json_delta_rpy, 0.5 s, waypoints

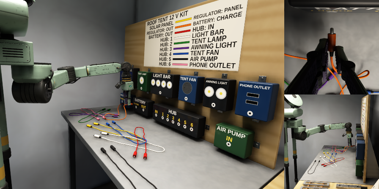R 788 201 93, 12 -1 -99, 0 -100 1, 12. Base. Camera 182 -804 350, 57 80 -16, 82 -58 5

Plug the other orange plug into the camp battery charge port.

{"arm": {"position": {"x": 1.5, "y": -0.5, "z": -26.7}, "rotation": {"roll": 0.2, "pitch": -0.3, "yaw": 0.2}, "grip": 0.00}}
